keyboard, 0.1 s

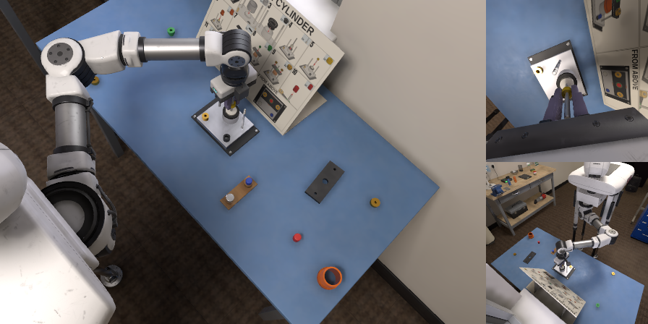R 42 915 559, 1 100 0, 81 -1 59, 18. Base. Camera 1021, 7 92 39, 100 -8 0

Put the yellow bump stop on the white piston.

> f5 x4
